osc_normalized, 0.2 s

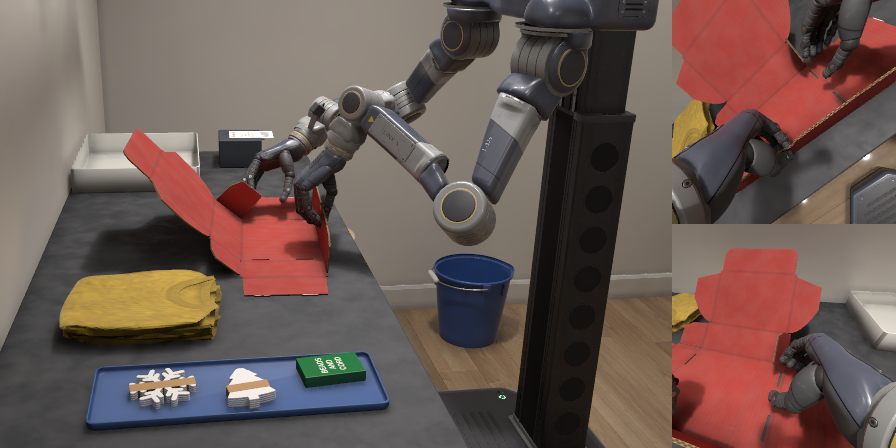R 533 -104 834, 15 59 -79, 99 -14 8, 46, tips 15 16 125, 21 77 125, 4 78 125, -12 78 122, -28 80 109. L 443 42 833, -20 2 -98, -97 13 20, 0, tips 16 -42 123, 21 -55 124, 4 -55 124, -13 -53 121, -28 -54 109. Base. Camera 690 1540 1355, -17 -93 -33, -98 17 3

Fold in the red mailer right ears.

[-0.101, -0.238, -0.002, -0.032, -0.039, -0.028, 0.03, 0.000, 0.000, 0.000, 0.000, 0.000, 0.000, 0.000, 0.000, 0.000, 0.000, 0.000, 0.000, 0.000, 0.000, 0.000, 0.000, 0.000, 0.000, 0.000, 0.000, 0.000, 1.00, 0.000, 0.000, 0.000, 0.000, 0.000, 0.000, 0.000, 0.000, 0.000, 0.000, 0.000, 0.000, 0.000, 0.000, 0.000, 0.000, 0.000, 0.000]
